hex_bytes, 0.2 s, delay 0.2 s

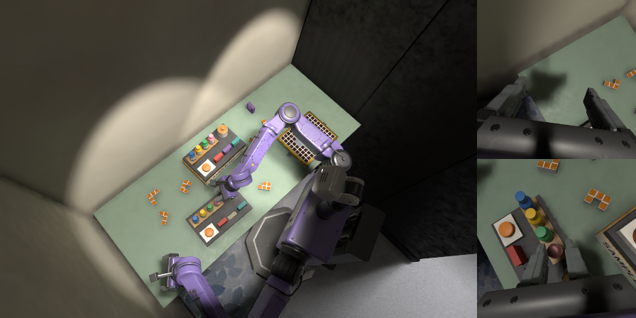R -35 1315 341, -48 86 -17, -32 0 95, 30. L -213 1201 19, -50 87 -1, -2 -1 100, 94. Base. Camera 1444, 4 93 37, 100 -5 0

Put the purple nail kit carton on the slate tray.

704A2876175D80B919A0B800800800800800800000800800800
